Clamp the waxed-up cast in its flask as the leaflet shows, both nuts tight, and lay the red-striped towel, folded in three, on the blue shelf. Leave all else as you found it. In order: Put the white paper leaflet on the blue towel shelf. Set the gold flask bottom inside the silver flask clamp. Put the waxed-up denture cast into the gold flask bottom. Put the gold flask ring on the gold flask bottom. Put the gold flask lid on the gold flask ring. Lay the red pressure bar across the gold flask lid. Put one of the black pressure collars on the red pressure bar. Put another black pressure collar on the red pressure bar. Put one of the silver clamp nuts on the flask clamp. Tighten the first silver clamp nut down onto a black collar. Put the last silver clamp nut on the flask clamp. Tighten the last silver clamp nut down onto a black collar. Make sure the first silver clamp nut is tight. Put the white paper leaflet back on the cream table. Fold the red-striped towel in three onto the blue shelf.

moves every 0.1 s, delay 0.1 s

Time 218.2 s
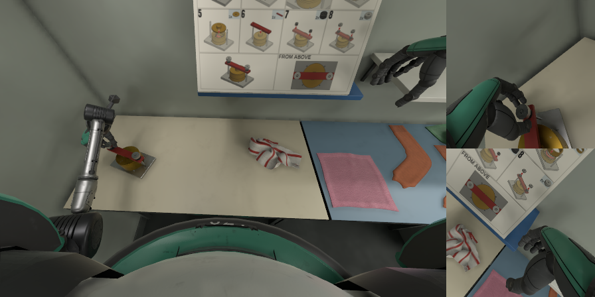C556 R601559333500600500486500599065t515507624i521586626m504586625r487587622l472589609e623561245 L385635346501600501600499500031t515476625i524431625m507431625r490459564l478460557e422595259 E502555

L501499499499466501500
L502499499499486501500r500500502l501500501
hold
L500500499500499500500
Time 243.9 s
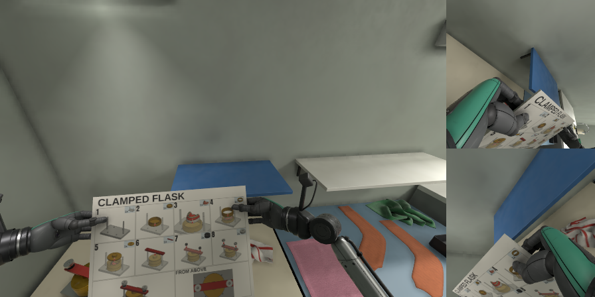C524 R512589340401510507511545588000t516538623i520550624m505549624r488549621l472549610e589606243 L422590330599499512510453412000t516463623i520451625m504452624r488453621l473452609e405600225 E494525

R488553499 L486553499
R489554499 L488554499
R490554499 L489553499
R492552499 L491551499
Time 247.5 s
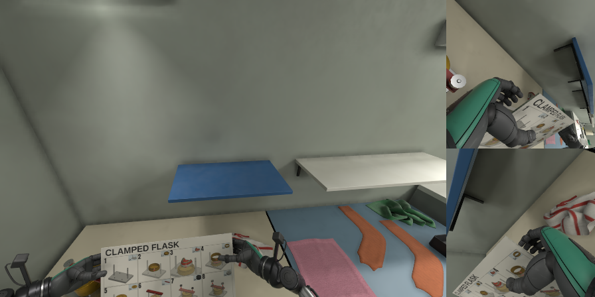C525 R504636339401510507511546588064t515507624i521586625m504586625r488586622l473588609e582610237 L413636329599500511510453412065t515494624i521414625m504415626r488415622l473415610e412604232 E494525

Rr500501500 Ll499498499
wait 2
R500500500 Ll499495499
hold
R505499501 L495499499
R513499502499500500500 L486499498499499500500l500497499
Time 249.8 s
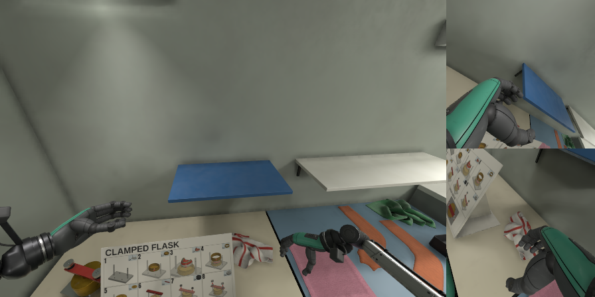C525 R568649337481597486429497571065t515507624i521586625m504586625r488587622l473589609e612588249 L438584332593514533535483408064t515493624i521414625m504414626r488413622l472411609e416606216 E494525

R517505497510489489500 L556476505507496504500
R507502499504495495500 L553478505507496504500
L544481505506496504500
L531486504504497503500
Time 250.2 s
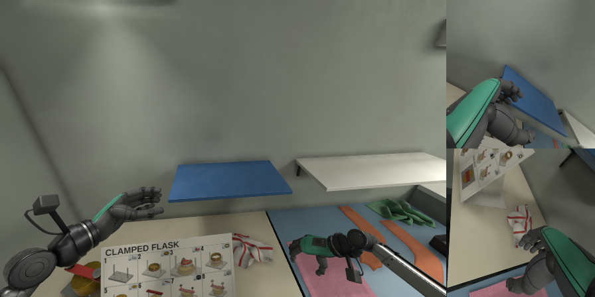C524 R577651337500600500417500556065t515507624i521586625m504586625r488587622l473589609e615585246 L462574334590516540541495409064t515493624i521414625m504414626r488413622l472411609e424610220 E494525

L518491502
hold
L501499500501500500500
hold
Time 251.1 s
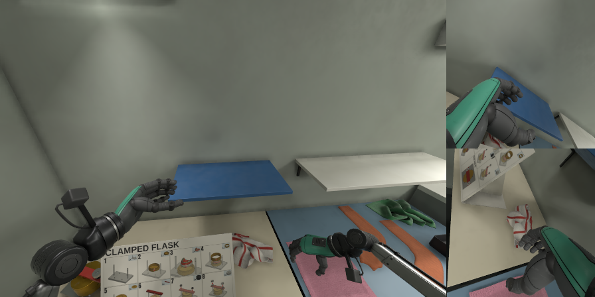C525 R577651337500600500417500556065t515507624i521586625m504586625r488587622l473589609e615585246 L471570335589517543544500410067t515494624i521412625m504413626r488415622l472411609e430612223 E494525

Lt500514498i502490499m502484499r502537450l507549463
Li501492498r502518457l503528451
Lt500504499i501496499r501503477l501508466
Lm500498500
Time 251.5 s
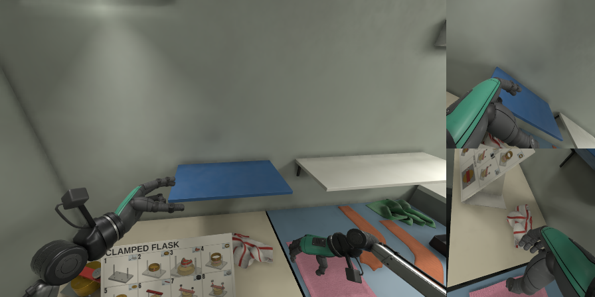C525 R577651337500600500417500556065t515507624i521586625m504586625r488587622l473589609e615585246 L471570335589517543544500410096t515511623i523397625m506396625r490460573l479463576e430612223 E494525

Ll501500498
Ll501500498
Rt500499501i501502501
Rt500494501i501507501m500504500r500490498l500497501
Rt500488500i502510501m501511500r500471487l503476500 Ll500499499
Rt500484499i502515499m502517500r502456464l506455483
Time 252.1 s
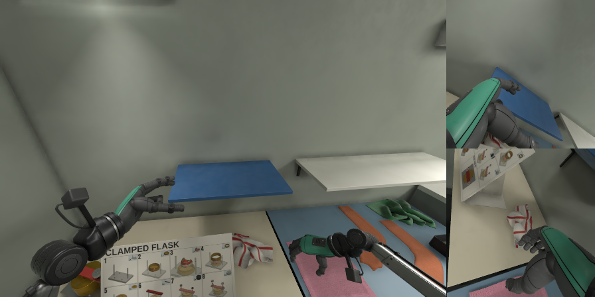C525 R577651337500600500417500556068t515505625i521589626m504587625r488585621l473588609e615585246 L471570335589517543544500410096t515512623i524394624m506393625r490460566l479462561e430612223 E494525

Rt500487498i502510499m502516500r503465451l506454458
Ri501508498r502483459l503475453 Ll500499499
Rl500496471
Rl499503489
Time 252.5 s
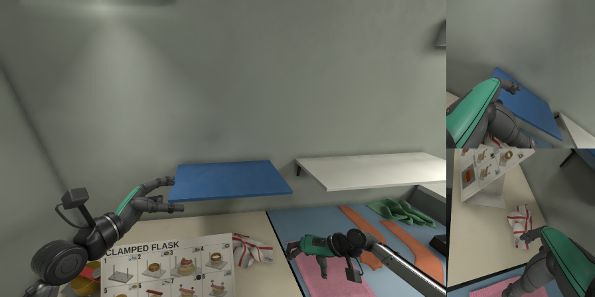C525 R577651337500600500417500556096t515489623i523604625m506606626r490540573l479537573e615585246 L471570335589517543544500410096t515512623i524394624m506393625r490460566l479461560e430612223 E494525

Rr500500498l500501496
Rl500501497 E499503
Rl501500498 E492521
E482551
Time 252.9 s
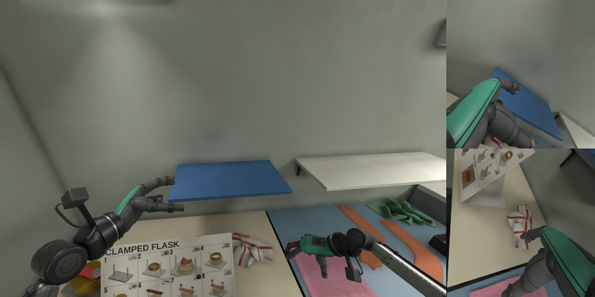C525 R576651337500600500417500556096t515488623i524606624m506606626r490540566l478539561e615585247 L471569335588517543544500410096t515512623i524394624m506393625r490460566l479461560e430612223 E494525

E472582
E467600
E468597
E477572
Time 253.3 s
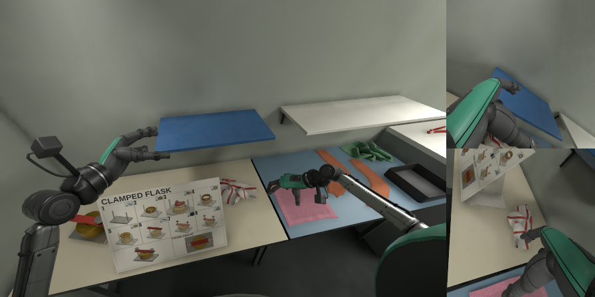C544 R564645347500600500411500546096t515488623i524606624m506606626r490540566l479539560e612578262 L459563334583517553554500416096t515512623i524394624m506393625r490460566l479461560e431605218 E487544

hold
hold
hold
hold
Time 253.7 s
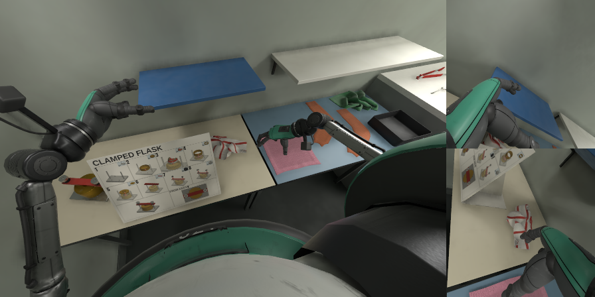C555 R556641353500600500408500540096t515488623i524606624m506606626r490540566l479539560e610575271 L453559334580517558559500419096t515512623i524394624m506393625r490460566l479461560e432602216 E484555

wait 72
R500503499 L500503500
R500510499e499510499 L500510500e501509500
R500518500e499520499 L500518500e500518500
R500524500e499527499 L500525500499500500500e500525500
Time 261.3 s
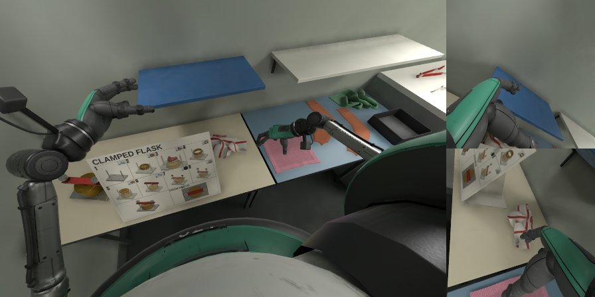C555 R556642353500600500408500540096t515488623i524606624m506606626r490540566l479539560e609576271 L452560334579517558559500419096t515512623i524394624m506393625r490460566l479461560e433601216 E484555

R500522501e499525499 L500523500e499524501
R500518500e500522499 L500518500e499522502
R500511500e501516499 L500511500e498517503
hold
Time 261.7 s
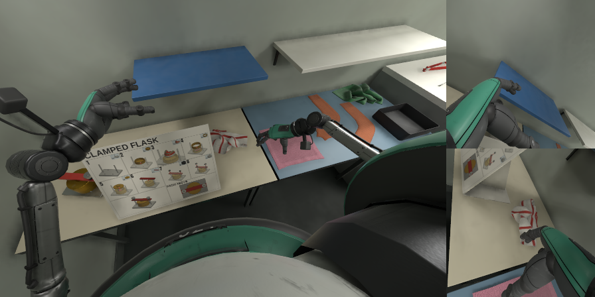C555 R557642353500600500408500540096t515488623i524606624m506606626r490540566l479539560e609576270 L453561333579517558559500419096t515512623i524394624m506393625r490460566l479461560e433601215 E484555

L500498499
hold
hold
hold
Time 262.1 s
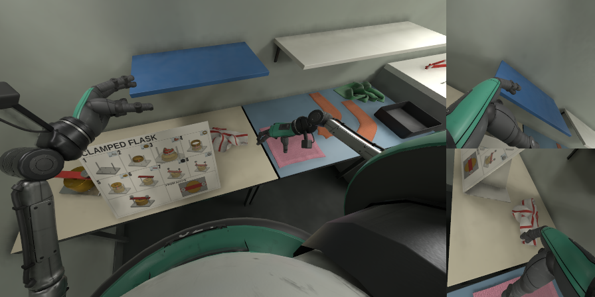C555 R557641352500600500408500540096t515488623i524606624m506606626r490540566l479539560e609576270 L453559332579517558559500419096t515512623i524394624m506393625r490460566l479461560e432601215 E484555

hold
hold
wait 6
R490500503500496500500t500506502i500498501m500498500 L505496505500503500500t500494501i500504501m500502500
R478501507500492500500t500512501i500493501m500493499 L513492510500508500500t500487501i500511501m500508500
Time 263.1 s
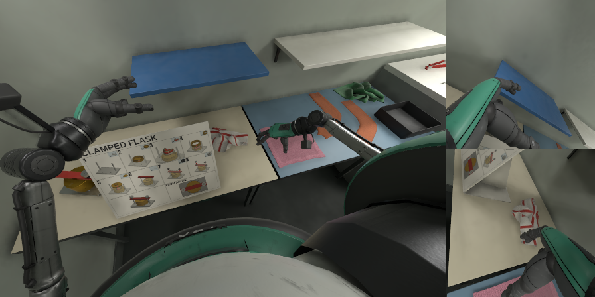C555 R556641352500600500408500540096t515488623i524606624m506606626r490540566l479539560e609576270 L453559333580517558559500419096t515512623i524394624m506394625r490460566l479461560e432601215 E484555

R463503513500486500500t500515501i500489501m500488500 L523488517500514500500t500483501i500515501m500513500
R451505517500481500500t500511500i500488500m500488500 L530484523500519500500t500485500i500513500m500513500
R443504519501477500500t500509500i500489500m500488500 L533481526500521500500t500486500i500512500m500513500
R442504520501476500500t500512500i500488500m500488500 L533481525500520500500t500487500i500512500m500512500
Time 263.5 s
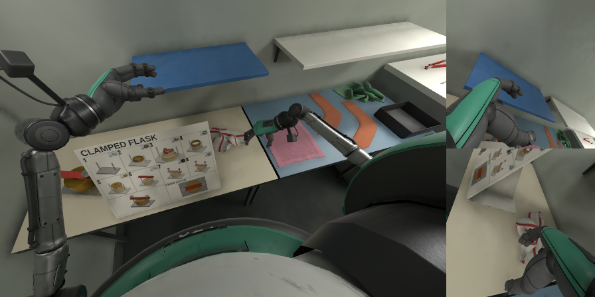C555 R540643358500600499402500518075t515504625i523593625m506594625r490540566l479539560e599581280 L464553340590517539539500408070t515494624i524411625m506407625r490460566l479461560e426599228 E484555

R443504519501477500500t500513500i500488500m500488500 L527485519501516500500t500487500i500512500m500512500
R447503517500479500500t500505500i500489500m500488500 L518489512501511500500t500489500i500512500m500512500
R458501512501484500500t500503500i500495500m500495500 L509494505i500505500m500512500
R472500508501489501500t500502500i500496500m500496500 Lt500499500i500505500m500506500
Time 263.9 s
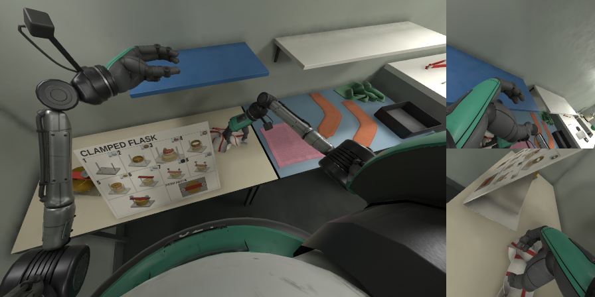C555 R517645366500600499401500486049t515515625i523579625m506579625r490540566l479539560e577582298 L474548346597517519520501402040t515479624i524425625m506422625r490460566l479461560e423594245 E484555

R487500504t500508499i500497500m500497499r500501499l500500499 L501500499500500500500t500499500i500504500m500505500
R496500501500499500500t500500499i500498500m500498500r500501500 L501500499t500499500i500503500m500501500r500500499
R500500500t500504499i500497499m500497499 Lt501487497i499507498m500506498r500500498l500500498
Rt500498500i500501500m500500501r500500501 Lt500501500i500501500m501500500r500499500l500501500
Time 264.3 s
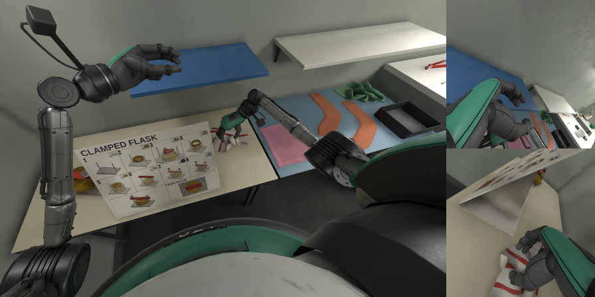C555 R511645367500600500402500479043t515518624i523576625m506576625r490540565l479539559e569581303 L475548346597517519519501402033t515477624i524430625m506428625r490460566l479461560e423594247 E484555

Lt500492498i499505499m500505499r500500499l500500499
Lt499505501i500497501m500499501r500500501l500500501
hold
R500501500 Lt500505502
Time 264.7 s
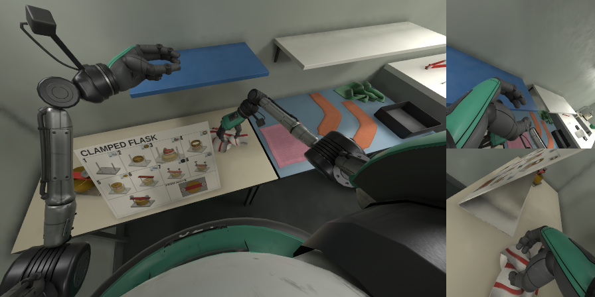C555 R511645367500600500402500479044t515518624i523577625m506576626r490540566l478539559e569581303 L475548346597517519519501402026t515473623i523432625m506431625r490460566l478461559e423594247 E484555

hold
hold
hold
hold
R501507500
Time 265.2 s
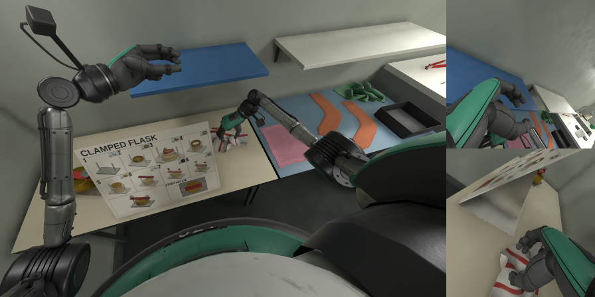C555 R511645367500600500402500479044t515518624i523577625m506576626r490540566l478539559e568581303 L475548346597517519519501402032t515477625i523430625m506430625r490460566l478461560e423594247 E484555

R502515500
R502520500
R501520501
R499519500
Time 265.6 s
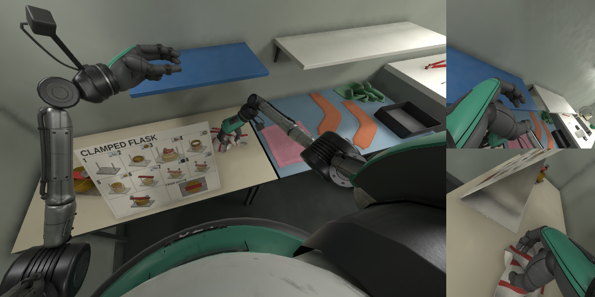C555 R512652368500600500402500479044t515518624i523577625m506576626r490540566l478539559e566581303 L475548346597517519520501402032t515477625i523430625m506430625r490460566l478461560e423594247 E484555

R500516500
R500509500
R500503500
hold
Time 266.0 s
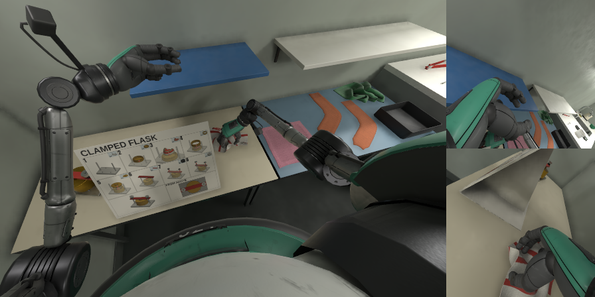C555 R512657368500600500402500479044t515518624i523577625m506576626r490540566l478539559e562581304 L475548346597517519519501402032t515477625i523430625m506430625r490460566l478461560e423594247 E484555

hold
Rt500502500i500497500m500496499
Rt500505500i500495500m500494499
Ri500495500
Rt500504500i500495500m500495500
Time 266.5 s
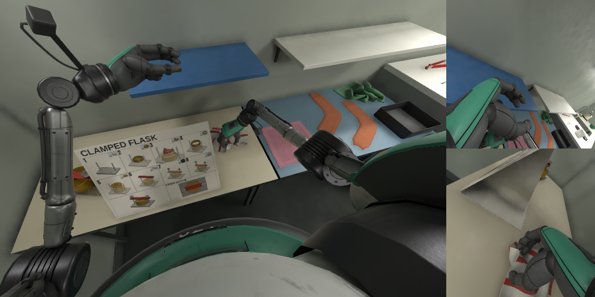C555 R512657368500600500402500479037t515521624i523573625m506572625r490540566l478539559e562581304 L475548346597517519519501402032t515477625i523430625m506430625r490460566l478461560e423594247 E484555

Rt500503500i500495500m500496500
Rt500503500i500495500m500496500
Rt500503500i500495500m500496500
Rt500504500i500495500m500496500
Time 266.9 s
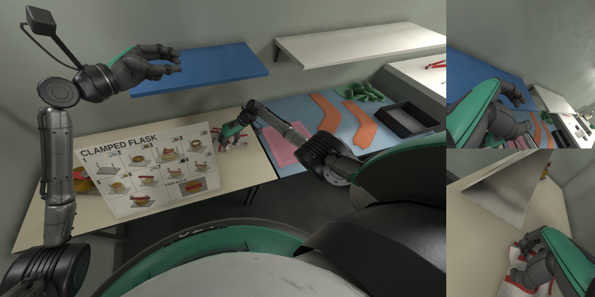C555 R512657368500600500402500479029t515524624i523568625m506567625r490540566l478539559e562581304 L475548346597517519519501402032t515477625i523430625m506430625r490460566l478461560e423594247 E484555

Ri500495500m500496500
Rt500504500i500495500m500496500
Rt500504500i500495500m500496500
Rt500504500i500495500m500496500
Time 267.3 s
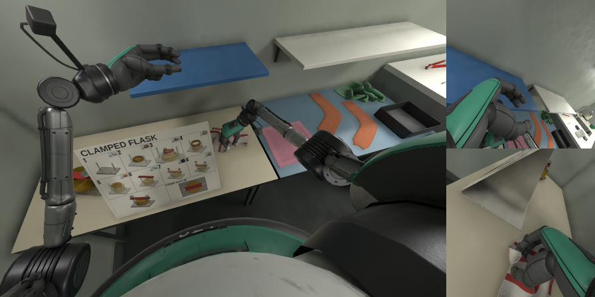C555 R512657368500600500402500479019t515528624i523561626m506562625r490540566l478539559e562581304 L475548346597517519519501402032t515477625i523430625m506430625r490460566l478461560e423594247 E484555

Rt500504500i500494500m500496500
Rt500504500i500494500m500496500
Rt500504500i500494500m500495500
Rt500504500i500494499m500495500
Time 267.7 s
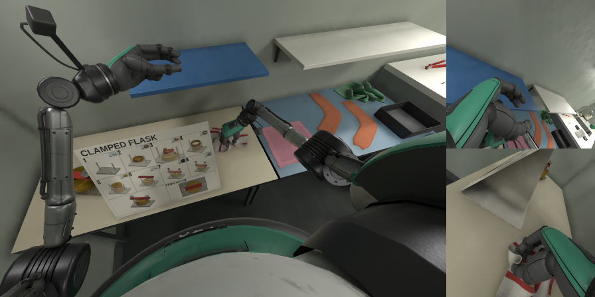C555 R512657368500600500402500479008t515533624i524554626m506557625r490540566l478539559e562581304 L475548346597517519519501402032t515477625i523430625m506430625r490460566l478461560e423594247 E484555

Rt500504500i500494499m500495500
Rt500504500i500495499m500495500
Rt500505500m500495500
Rt500506500m500495500
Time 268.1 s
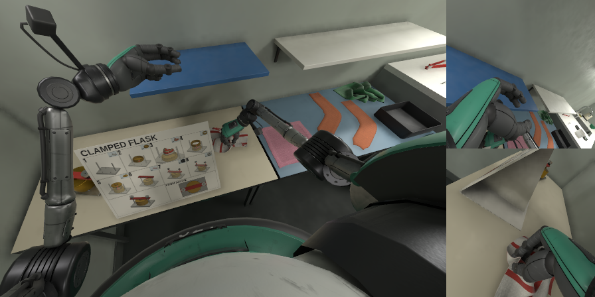C555 R512657368500600500402500479001t515535625i524550626m506552626r490540566l478539559e562581304 L475548346597517519519501402032t515477625i523430625m506430625r490460566l478461560e423594247 E484555

Rt500505499i499498499m500497499
Rt500512496i498494498m499494497r500500499
Rt501520493i497490496m499490495r500500497l501500497
Rt502526490i496489495m498488493
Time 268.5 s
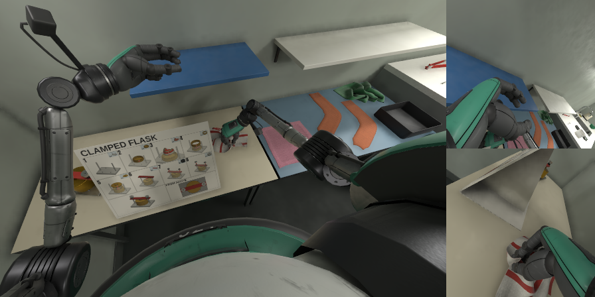C555 R512657368500600500402500479000t515535625i524548625m506550626r490540566l479539559e562581304 L475548346597517519519501402032t515477625i523430625m506430625r490460566l478461560e423594247 E484555

Rr500500497
Rr500500497l501500498
Rm502491495l500500498
Rr500500497l500500498
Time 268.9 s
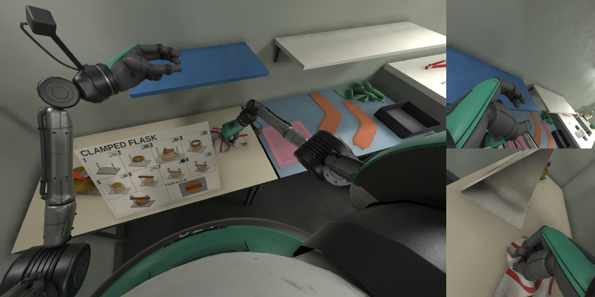C555 R512657368500600500402500479000t514537625i523549625m502547624r490540562l479539556e562581304 L475548346597517519519501402032t515477625i523430625m506430625r490460566l478461560e423594247 E484555

Rr500500497l500500498
Rl500501498
Rr500501497l500501498
R502494497t501524491l500501498
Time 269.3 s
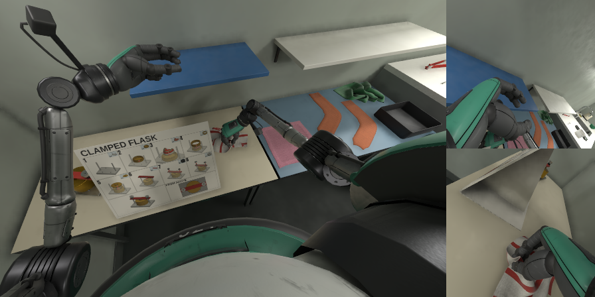C555 R512657368500600500402500479000t516537625i523550626m508549626r490540559l479540553e562581304 L475548346597517519519501402032t515477625i523430625m506430625r490460566l478461560e423594247 E484555

R506486493
R509476488r500501499l500501499
R510467484500501501500
R507458483500503502500r499501499
